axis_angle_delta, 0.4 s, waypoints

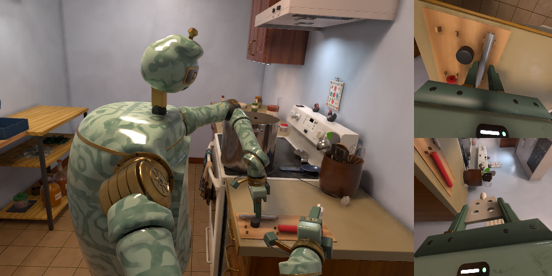R 472 -81 189, 47 88 -1, -16 9 98, 63. L 387 209 32, 13 0 -99, -2 100 -1, 23. Base. Camera 170 -693 597, 1 95 -30, 100 0 6

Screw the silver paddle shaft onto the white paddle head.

right position: 0.0 0.0 0.1; rotation: 0.94 -0.24 0.24 0.2; gripper: 5.3
left position: -1.0 0.0 -1.1; rotation: 0.04 -0.06 1.00 0.3
base: 0.0 0.0 0.0
